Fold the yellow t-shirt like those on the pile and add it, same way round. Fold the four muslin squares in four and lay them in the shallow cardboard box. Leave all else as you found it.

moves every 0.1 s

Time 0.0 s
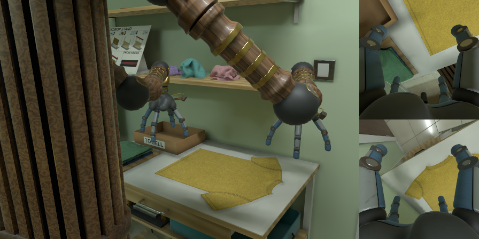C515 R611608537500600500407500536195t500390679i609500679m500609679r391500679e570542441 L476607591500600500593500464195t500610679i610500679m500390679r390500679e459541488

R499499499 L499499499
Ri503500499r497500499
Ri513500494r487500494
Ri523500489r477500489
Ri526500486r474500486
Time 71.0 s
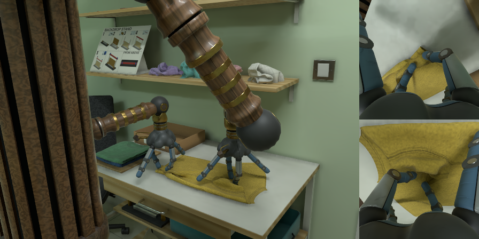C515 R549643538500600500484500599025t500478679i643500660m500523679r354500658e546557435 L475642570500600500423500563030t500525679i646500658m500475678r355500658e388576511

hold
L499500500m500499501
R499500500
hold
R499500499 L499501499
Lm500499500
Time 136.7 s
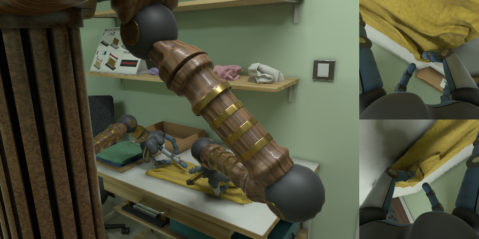C515 R539637523534571562534429562035t500472679i646500658m500528679r354500658e551572383 L484637588561571535438571465035t500527679i646500658m500473679r358500661e375605484

R497490496493500504500 L495489497497501506500r496500496
R496485495491500505500 L494486494496501508500r497500497
R496479494490500506500 L492482492495500509500r497500497
R495476493490500506500 L490479491495500509500
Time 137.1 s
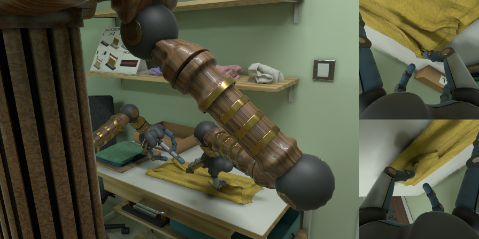C515 R538630520528581552539441571038t500471679i646500658m500529679r354500658e557568387 L481631585553580530431560461038t500528679i646500658m500471679r360500663e378606488

R495475492491499505500 L490478491495500508500r497500497
R495477492492500504500 L491480491496500507500r497500497
R495482495494500503500 L492484493497500506500r494500494
R497487497496500502500 L494488496498500504500
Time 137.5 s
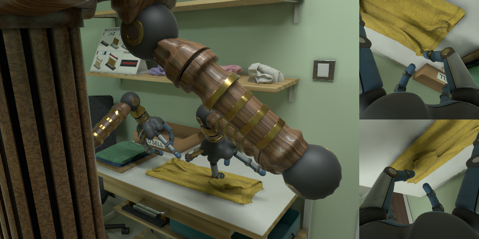C515 R536621517523587543542452577038t500471679i646500658m500529679r354500657e562565392 L477623581545586526425552458038t500528679i646500658m500471679r361500663e381607493

R498493498 L496494498
R498498499499500500500 L498498499499500501500
R499499499
hold
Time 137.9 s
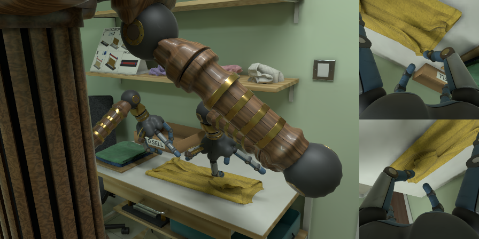C515 R536620516522588542542453578038t500471679i646500658m500529679r354500657e563565393 L477623581544587525425550457038t500528679i646500658m500471679r360500663e382607494

R499499500
R499495500e502495501 L499496500e501496501
R499489500e502488501 L499489500e501490501
R499482500e501483501 L499482500e501483501
